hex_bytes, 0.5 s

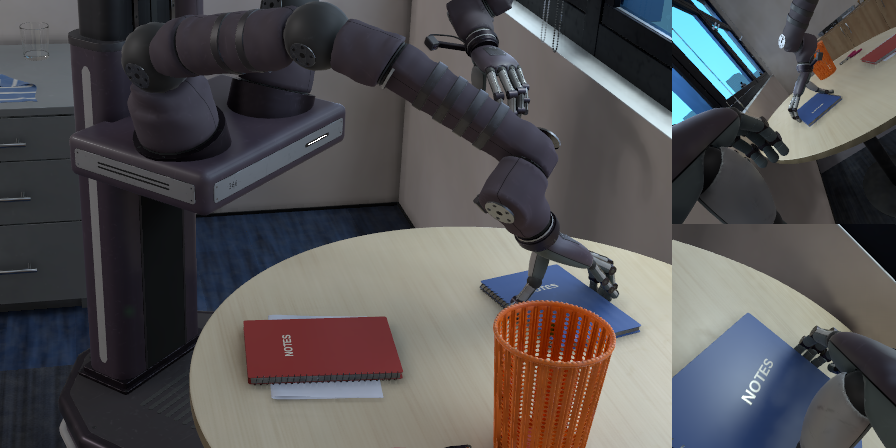R 360 850 1487, 2 100 0, 88 -1 48, 114, tips 14 -45 122, 20 130 126, 3 130 126, -12 129 123, -30 126 108. L 317 727 1959, 11 91 -40, -24 42 87, 88, tips 15 10 140, 21 -93 141, 4 -93 141, -12 -93 136, -28 -96 121. Camera 1589, 2 43 90, 100 -4 0

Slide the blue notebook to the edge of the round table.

B3A9947FA80681A4690008008008008008008008008008007F57FE7FC8008008008017FE8018008008013BA800800800800800800800800800800800800800800800
